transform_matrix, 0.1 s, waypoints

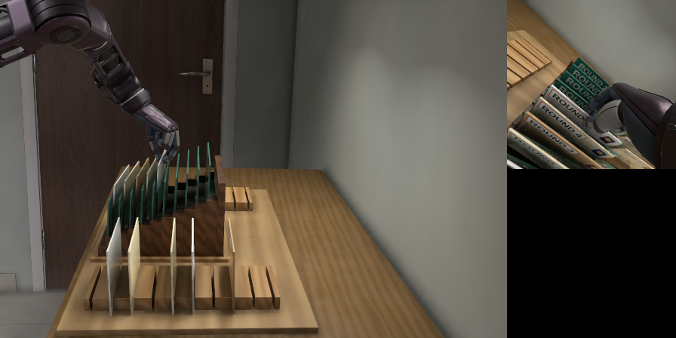R 506 42 194, -1 -1 -100, 100 -6 -1, 0, tips 12 34 104, 20 46 105, 5 46 105, -8 35 47, -18 35 43. Base. Camera 574 -1237 521, 10 96 -26, 100 -9 4
matrix: 0.055 0.998 -0.006 0.506 0.998 -0.055 -0.013 0.042 -0.013 -0.005 -1.000 0.194; gripper: 0.000; thumb: 0.012 0.034 0.104; index: 0.020 0.046 0.105; middle: 0.005 0.046 0.105; ring: -0.008 0.035 0.047; little: -0.018 0.035 0.043
base: 0.000 0.000 0.000

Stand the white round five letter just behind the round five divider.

matrix: 0.057 0.998 -0.005 0.506 0.998 -0.057 -0.014 0.041 -0.014 -0.004 -1.000 0.191; thumb: 0.013 0.046 0.100; index: 0.019 0.040 0.103; middle: 0.005 0.040 0.102; ring: -0.008 0.034 0.048
base: 0.000 0.001 0.000
